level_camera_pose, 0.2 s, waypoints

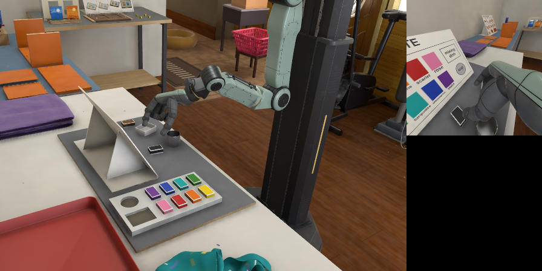R -132 609 1181, -38 81 -44, -76 0 66, 48, tips 20 10 149, 20 102 150, 8 53 89, -14 48 79. Base. Camera 689, 3 47 88, 100 -6 0
R467652545462581456424500566048t500500500i500500500m500500500r500500500 B500500500

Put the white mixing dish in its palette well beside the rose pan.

R460655563465581453420500560048 B499500500
